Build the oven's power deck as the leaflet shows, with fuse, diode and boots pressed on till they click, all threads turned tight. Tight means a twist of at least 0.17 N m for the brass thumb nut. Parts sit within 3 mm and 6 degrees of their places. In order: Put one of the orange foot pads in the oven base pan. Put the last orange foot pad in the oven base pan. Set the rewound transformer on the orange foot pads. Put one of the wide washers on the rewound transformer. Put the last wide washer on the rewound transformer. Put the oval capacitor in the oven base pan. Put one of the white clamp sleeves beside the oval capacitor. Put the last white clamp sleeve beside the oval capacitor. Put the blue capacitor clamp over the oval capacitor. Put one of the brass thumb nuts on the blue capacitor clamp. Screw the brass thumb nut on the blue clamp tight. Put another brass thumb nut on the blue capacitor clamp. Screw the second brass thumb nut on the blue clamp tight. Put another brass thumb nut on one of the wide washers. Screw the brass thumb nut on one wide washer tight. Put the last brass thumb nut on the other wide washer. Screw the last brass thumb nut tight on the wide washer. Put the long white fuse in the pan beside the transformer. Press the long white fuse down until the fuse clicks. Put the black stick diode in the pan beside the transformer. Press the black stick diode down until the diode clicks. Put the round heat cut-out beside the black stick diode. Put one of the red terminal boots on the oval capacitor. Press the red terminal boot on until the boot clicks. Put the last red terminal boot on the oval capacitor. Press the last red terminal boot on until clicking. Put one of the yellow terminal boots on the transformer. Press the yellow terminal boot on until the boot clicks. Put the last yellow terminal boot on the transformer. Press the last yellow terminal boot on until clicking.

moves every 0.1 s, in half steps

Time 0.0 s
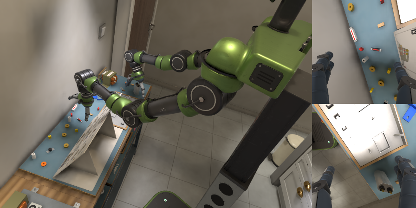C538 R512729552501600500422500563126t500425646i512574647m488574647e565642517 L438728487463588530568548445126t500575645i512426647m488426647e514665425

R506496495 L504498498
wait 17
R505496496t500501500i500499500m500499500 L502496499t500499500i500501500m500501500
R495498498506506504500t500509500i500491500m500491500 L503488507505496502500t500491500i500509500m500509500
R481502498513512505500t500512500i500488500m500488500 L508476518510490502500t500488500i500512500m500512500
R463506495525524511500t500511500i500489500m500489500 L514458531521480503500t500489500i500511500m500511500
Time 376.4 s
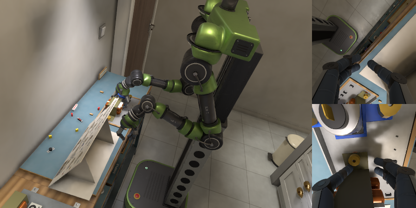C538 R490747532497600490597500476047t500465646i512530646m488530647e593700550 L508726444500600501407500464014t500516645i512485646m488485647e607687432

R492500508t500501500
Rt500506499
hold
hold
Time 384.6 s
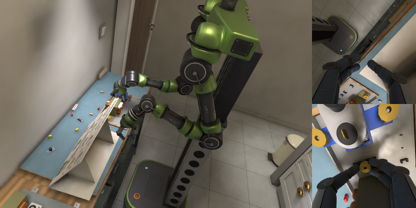C538 R487748537499600500590500456018t500483642i512519645m488517645e587700549 L508726444500600501407500464014t500516645i512485646m488485647e607687432

R502500498500440500500
R502500498500452500500t500493503i500498501m500503501
R502498500500468500500
R500498500i500498501
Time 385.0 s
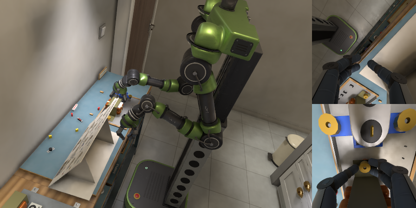C538 R487748537500600500598500480021t500480644i512518646m488518646e589700549 L508726444500600501407500464014t500516645i512485646m488485647e607687432

Ri500497501
Rt500506499i500496499m500496499
Rt500522491i500484493m500484494
Rt500534482i500474487m500473488
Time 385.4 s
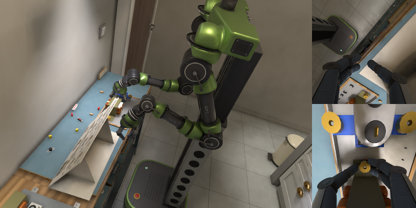C538 R488748537500600500599500484016t500483643i512516646m488516645e589700549 L508726444500600501407500464014t500516645i512485646m488485647e607687432

Rt500532480i500471485m500473487
Rt500529483i500472486m500475488
Rt500526486i500475488m500477489
Ri500475488m500476489
Rt500529483i500472486m500473487
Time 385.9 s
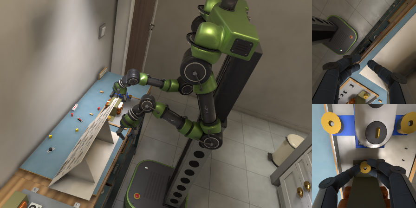C538 R487748537500600500599500484012t500485642i512514645m488514644e589700549 L508725445500600501407500464014t500516645i512485646m488485647e607687432

R502498498500512502500t500530482
R502498500500536502500
R502498500500552502500
R500498500500560500500
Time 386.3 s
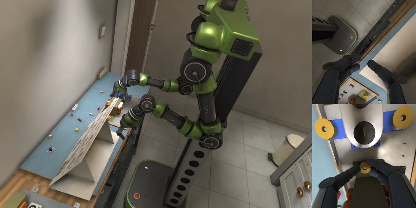C538 R488748537500600500595500469012t500485642i512514645m488515645e589700549 L508725445500600501407500464014t500516645i512485646m488485647e607687432

R500498500500550500500
R500498502500534500500
hold
hold
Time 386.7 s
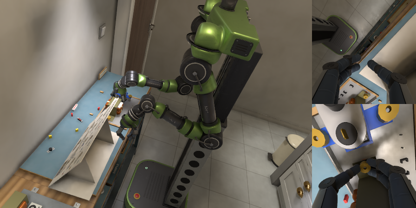C538 R487748537500600500588500453011t500485642i512514645m488513645e586700549 L508726444500600501407500464014t500516645i512485646m488485647e607687432

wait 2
Rt500523488i500478490m500480491
Rt500508497i500492498m500493498
Rt500499500i500501500m500501500
R502498500t500498500i500502500m500502500
Rt500497500i500502500m500502500
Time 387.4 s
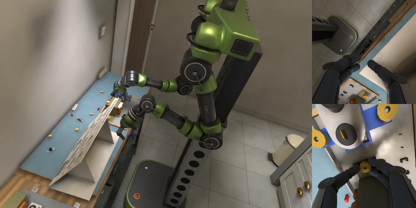C538 R487748537500600500588500452016t500483643i512517646m488516645e586700549 L508725444500600501407500464014t500516645i512485646m488485647e607687432

Ri500501499m500501499
hold
Rt500500499
R502500500500498500500t500503500
R500498500500484500500m500499500
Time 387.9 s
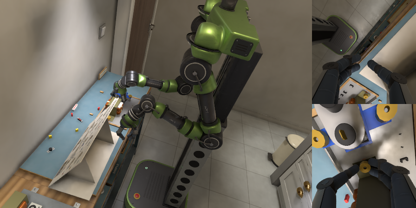C538 R487748537500600500587500452019t500482642i512518646m488517645e586700549 L508726444500600501407500464014t500516645i512485646m488485647e607687432

R500498500500468500500t500502500
R500498500500450502500i500499500
R502500498500440502500
R502500500500438502500t500501500
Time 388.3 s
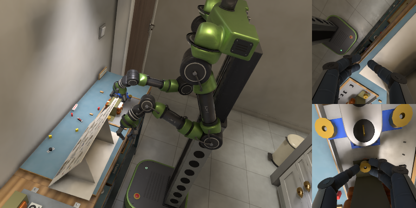C538 R487748537500600500597500475017t500483642i512518646m488517645e588700549 L508726444500600501407500464014t500516645i512485646m488485647e607687432

R502500500500444500500t500499502i500497500m500499501
R502498500500460500500t500510497i500489497m500491498
Rt500521491i500482493m500484494
Rt500523488i500481492m500482492
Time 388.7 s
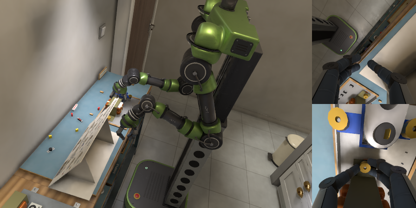C538 R487748537500600500600500496013t500485643i512515645m488515645e590700549 L508726444500600501407500464014t500516645i512485646m488485647e607687432

Rt500524488i500480492m500481492
R502498500
R502498500500504502500
R502498500500528500500
R502498500500554500500
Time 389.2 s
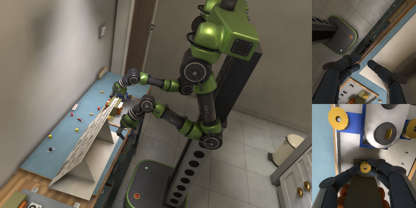C538 R487748537500600500600500493012t500485643i512515646m488515645e590700549 L508726444500600501407500464014t500516645i512485646m488485647e607687432

R502498500500568500500
R502498500500568502500t500525487i500481491m500480491
R500498500500550502500t500528484i500479490m500476489
R500498498t500531481i500477488m500472486
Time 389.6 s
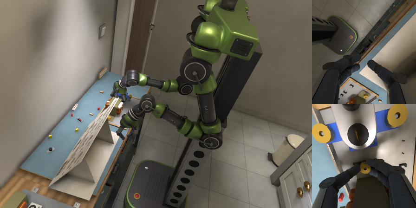C538 R488748538500600500592500462012t500485643i512513645m488516645e588700549 L508725445500600501407500464014t500516645i512485646m488485647e607687432

Rt500532480i500476488m500471485
Rm500470485
hold
hold
Rt500525486i500481491m500477489
